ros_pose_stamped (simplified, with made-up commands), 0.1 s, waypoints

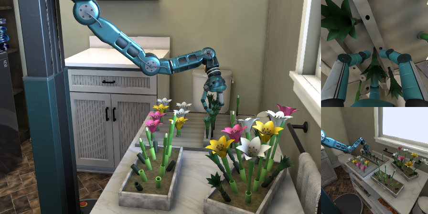R 616 78 73, -1 0 -100, -54 84 0, 23, tips 0 -19 153, 18 11 153, -17 10 153. Base. Camera 527 -1429 585, -10 94 -32, 99 10 0
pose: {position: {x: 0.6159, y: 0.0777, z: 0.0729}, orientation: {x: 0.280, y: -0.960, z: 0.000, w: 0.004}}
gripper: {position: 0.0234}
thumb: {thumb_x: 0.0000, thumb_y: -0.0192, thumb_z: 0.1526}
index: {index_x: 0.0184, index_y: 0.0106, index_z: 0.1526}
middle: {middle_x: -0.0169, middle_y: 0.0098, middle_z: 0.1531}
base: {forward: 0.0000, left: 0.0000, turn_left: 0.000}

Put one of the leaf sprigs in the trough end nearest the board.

pose: {position: {x: 0.6162, y: 0.0778, z: 0.0666}, orientation: {x: 0.280, y: -0.960, z: 0.004, w: -0.001}}
gripper: {position: 0.0122}
thumb: {thumb_x: 0.0000, thumb_y: -0.0144, thumb_z: 0.1505}
index: {index_x: 0.0120, index_y: 0.0066, index_z: 0.1501}
middle: {middle_x: -0.0095, middle_y: 0.0057, middle_z: 0.1500}
